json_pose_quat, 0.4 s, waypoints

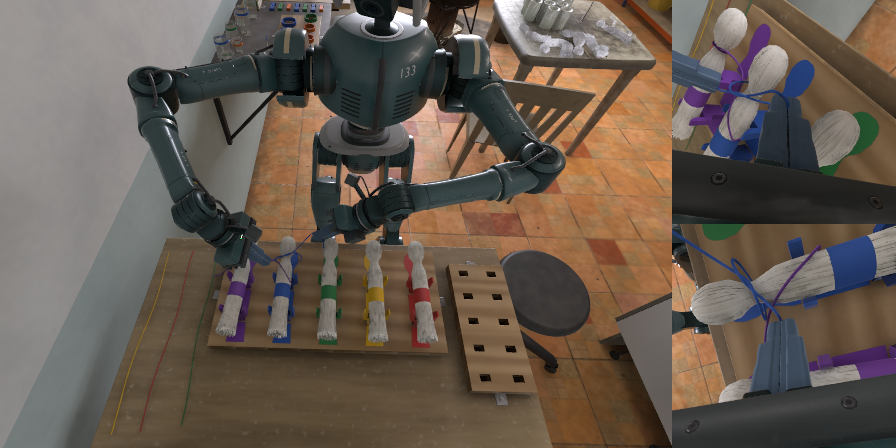R 482 -253 94, -1 46 -89, 100 -6 -4, 0. L 424 -128 112, -2 -74 -68, -33 64 -69, 0. Base. Camera 838 -95 771, -56 1 -83, -2 100 2
{"right": {"position": [0.482, -0.253, 0.094], "rotation": [0.179, -0.709, -0.663, -0.159], "gripper": 0.000}, "left": {"position": [0.424, -0.128, 0.112], "rotation": [0.075, 0.147, -0.903, 0.396], "gripper": 0.000}, "base": [0.000, 0.000, 0.000]}

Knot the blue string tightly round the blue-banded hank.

{"right": {"position": [0.475, -0.270, 0.096], "rotation": [0.171, -0.711, -0.665, -0.152]}, "left": {"position": [0.436, -0.118, 0.112], "rotation": [0.074, 0.138, -0.913, 0.376]}}
